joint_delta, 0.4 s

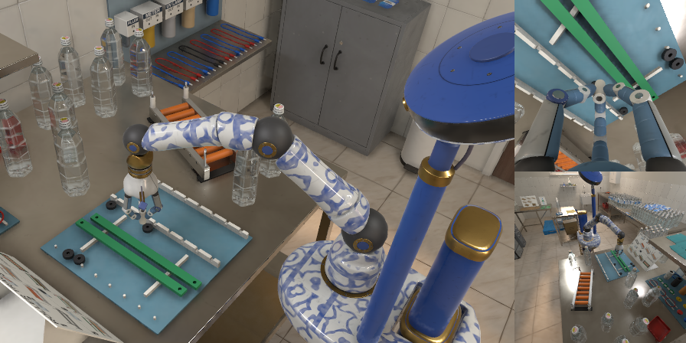R joints -22 43 0 68 0 68 5, 595 215 143, 1 1 -100, 96 28 2, 12, tips 0 -15 146, 12 7 145, -12 7 145. Torso joints 577. Base. Camera -145 929 1200, 37 -66 -66, -83 -56 9

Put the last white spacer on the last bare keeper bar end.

R611463494521503522379488t500513494i488490493m512491493 B500500500
